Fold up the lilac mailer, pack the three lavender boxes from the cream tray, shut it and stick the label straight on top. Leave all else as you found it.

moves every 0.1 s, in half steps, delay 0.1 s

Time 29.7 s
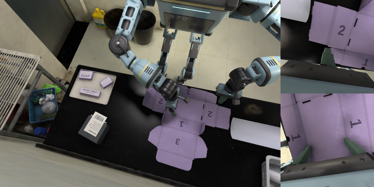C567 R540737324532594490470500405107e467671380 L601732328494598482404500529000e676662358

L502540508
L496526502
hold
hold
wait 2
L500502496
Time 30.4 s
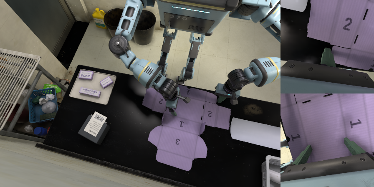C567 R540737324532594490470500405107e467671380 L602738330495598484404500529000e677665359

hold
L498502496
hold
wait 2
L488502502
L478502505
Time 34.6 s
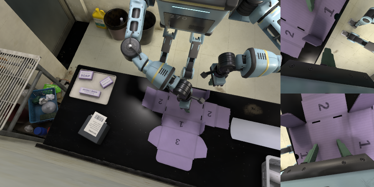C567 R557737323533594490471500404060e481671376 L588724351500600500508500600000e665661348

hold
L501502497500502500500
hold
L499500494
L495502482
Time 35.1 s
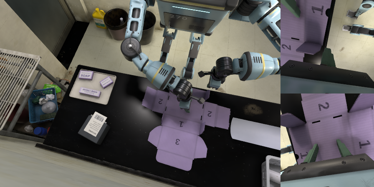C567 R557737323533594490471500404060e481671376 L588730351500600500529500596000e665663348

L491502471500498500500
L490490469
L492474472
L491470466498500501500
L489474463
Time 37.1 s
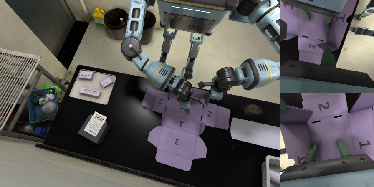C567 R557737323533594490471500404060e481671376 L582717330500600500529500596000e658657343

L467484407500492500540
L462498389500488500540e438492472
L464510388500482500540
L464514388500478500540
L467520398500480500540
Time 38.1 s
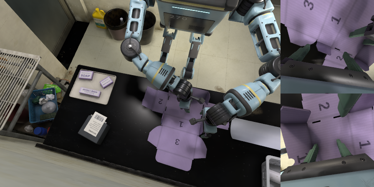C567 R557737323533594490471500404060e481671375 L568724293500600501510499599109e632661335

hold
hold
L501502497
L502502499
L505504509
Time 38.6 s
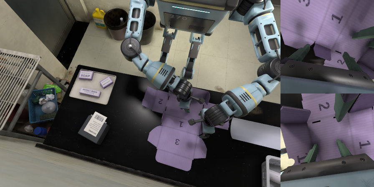C567 R557737323533594490471500404060e481671376 L568730294500600500510500599109e632662335

L506506520
L507496521
L508482519504500500500
L509476525508500498500
L510476528508498498500
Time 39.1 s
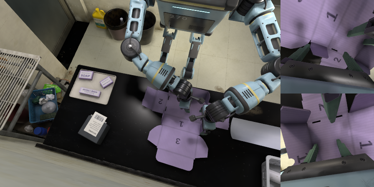C567 R557737323533594490471500404060e481671376 L569727298500600501510499599110e636662336

L510478533511498499500
L512480536512500498500
L513484538512500498500
L512488541511500499500
L513494543511500499500
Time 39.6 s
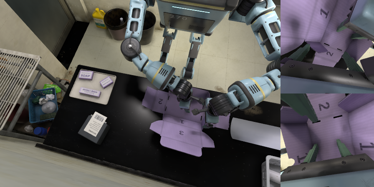C567 R557737323533594490471500404060e481671376 L572720306500600507510493599110e640659336

L515500542
L515506542508498498500
L512512541e519498506
L511516539506502499500
L507518535506510499500
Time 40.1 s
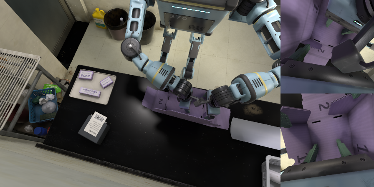C567 R557737323533594490471500404060e481671376 L575720317501600510509490599110e646659338

L496518527508524498500
L488518515510536497500
L484518513511530499500
hold
hold
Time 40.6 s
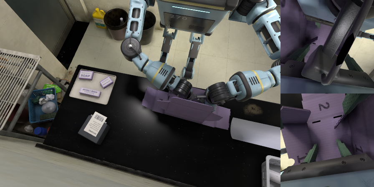C567 R557737323533594490471500404060e481671375 L574721320503599510527490596110e646659338

hold
R497488508503500505460 L500516509
R495452516503500510460
R493422517503498510460 L500516509
R492420527503498510460e484446490
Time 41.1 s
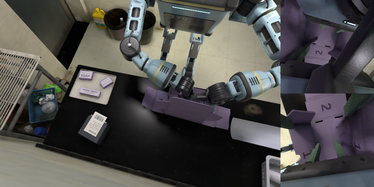C567 R557730325528595491471500404037e480668375 L574721320503599510528490596109e646659338

R503440553503500505471e479456495
R515466580502500504500
R521484595
R522494599
R520512589
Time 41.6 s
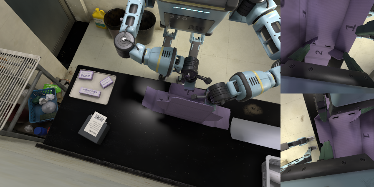C567 R560718344525597492471500404000e475659374 L574721320503599510527490596110e646659338

R519534576e502518504
R513552547e506526503
R506558520e507532505
R497548490e503526505
R490530464e499512503
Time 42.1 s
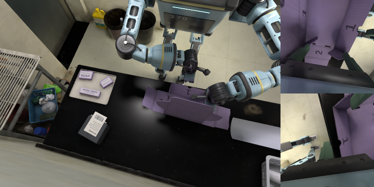C567 R563729357525597493471500404000e475665375 L574721320503599510527490596109e646659338

R487506453e498498501
R486486451e497488499
R487476453e498482496
R487480450 L500516509508504498500
R487486450 L498520510500504500500
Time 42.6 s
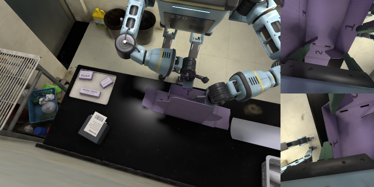C567 R559728346525597493472501404000e475664375 L574721320503599510527490596110e646659338

R489492454 L498524510490504503500
R494498471 L500528509487504505500
R500500487 L500526509488504506489
L498522505495502503500
R500498500 L498518501
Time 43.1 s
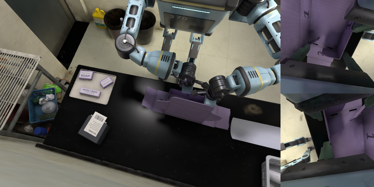C567 R557726339524597493471501404000e475663375 L574723320498600493528507596101e650660340

R495486525498504501500 L497514499
R483472550498514501500
R446464556497534504500
R405462547496554505500e410466531
R385464540497562506500
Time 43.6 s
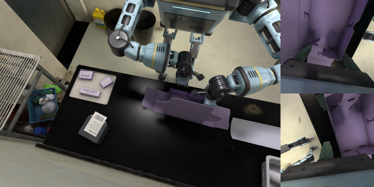C567 R550719349521597487455498411000e468660377 L573723320498600493528507596099e650660340

R379470532496564505500
R378484508488570502500
R376498484478576500500
R377508467474578498500
R379512459473576496500e445514558
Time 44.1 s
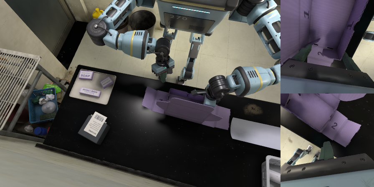C567 R517714352504594465410488458000e444656391 L573723320498600493528507596099e650661340

R389516456473572496500e460516548
R403520454472564494500e471524540
R417526444472550490500e478526536
R425534435474536489500
R442544438477524490500
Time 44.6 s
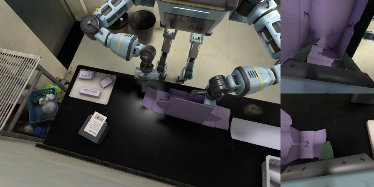C567 R490719339484583446402492517000e433661404 L573723320498600493528507596099e650661340

R463556451480518492500
R487562471488510495500
R506562486
R509540495e512518494
Re504502495
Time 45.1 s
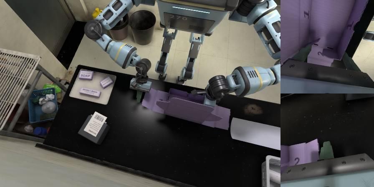C567 R484734331482577439404500529000e434672408 L573723320498600493528507596099e650661340

hold
R500504500
R504502498
R517492493
R533478490500502500500
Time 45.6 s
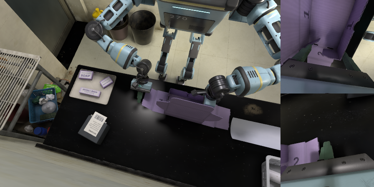C567 R485735331482577438404500528000e434672407 L573723320498600493528507596099e650661340

R536458488
R537444489e514476470
R541438488e518472466
R546440485500500500520e525476462
R553444481e534480457
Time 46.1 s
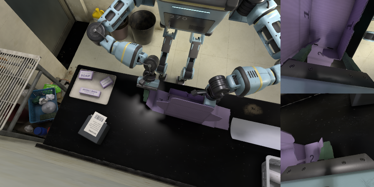C567 R495721328481577439404500529000e439668400 L573723320498600493528507596100e650661340

R560448480500500500540e541482454
R564458480500500500537e547486453
R568470478500500500540e553490454
R568488478500500500540
R566506479500500500540
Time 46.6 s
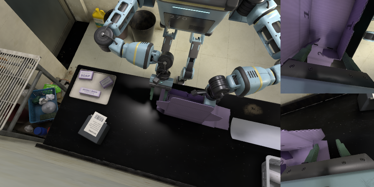C567 R512710323481576438404500529064e450664387 L573723320498600493528507596099e650661340

R552530484502498499530
R536548488500498500511
R517562493e520528499
R505564497500500500466e509526504
R499558498e505526506
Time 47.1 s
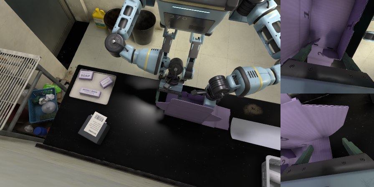C567 R522720320481576438404500529089e462669382 L573723320498600493528507596099e650660340

R499550498502500499500e504522507
R496534500
R492532502
hold
hold
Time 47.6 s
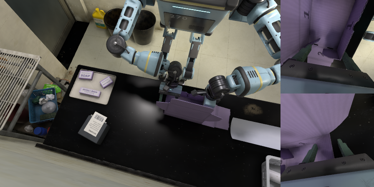C567 R523726319483575437404503529066e463673383 L573723320498600493528507596100e650660340

R493508504505502506486
R495494503 L502512504507502496510
R492482502 L505502504
R494476501504504503500 L505488502505498497491
R498482501 L508476494506500499500
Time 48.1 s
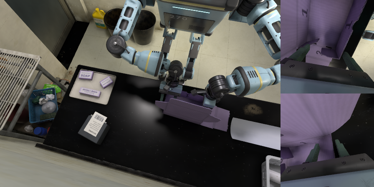C567 R522723320481576438405501530052e463672383 L573723320499600494529506595110e650660340

L512472485
L514474470506500499500
L515480463507500496500
L509490475504502498500
L503498492
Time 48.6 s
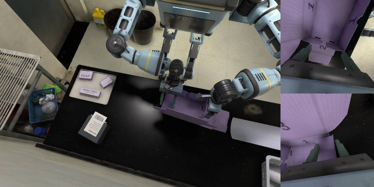C567 R523721320480577439405501531052e463671382 L577716314500600499530501596098e650657339

L502500499500500500500
hold
hold
R500502500
L501502502
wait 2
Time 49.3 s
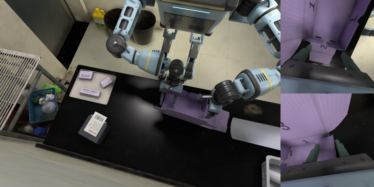C567 R523721320480577439405500531052e463671382 L577716314500600499530501595098e650657339

hold
L490512494500506500508e488498495
L483522489500512500500
L486524491500510500500
L496520497
L500512500
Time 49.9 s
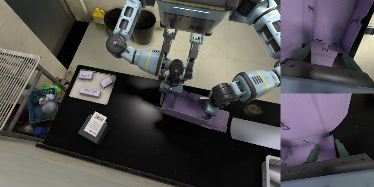C567 R523722320480577439405500531052e463671382 L575720312500600499536501593106e648658338

L500506500500500500482
L500508500
L500510500
L499512498
L499514498500500500493
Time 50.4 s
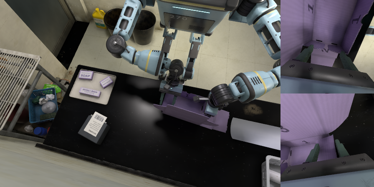C567 R523722320480577439405500531052e463671382 L575721312500600499536501593088e647658338

L499516498
hold
L500516500
hold
hold
R501506497500504500482
